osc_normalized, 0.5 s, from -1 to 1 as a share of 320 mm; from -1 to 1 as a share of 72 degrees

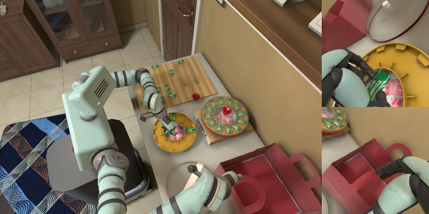R 449 -484 258, 0 0 -100, 100 0 0, 81, tips 13 -10 103, 18 89 104, 3 90 105. L 406 -149 76, 1 1 -100, -45 89 0, 14, tips 14 -21 90, 15 -57 92, 5 -38 54. Base. Camera 229 -534 955, 20 51 -84, 90 -43 -5

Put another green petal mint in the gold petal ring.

[-0.001, 0.001, 0.000, 0.000, 0.000, 0.000, -1.00, 0.000, 0.000, 0.000, 0.000, 0.000, 0.000, 0.000, 0.000, 0.000, -0.097, -0.130, -0.054, 0.003, 0.004, -0.066, 1.00, 0.000, 0.000, 0.000, 0.000, 0.000, 0.000, 0.000, 0.000, 0.000, 0.000, 0.000, 0.000]
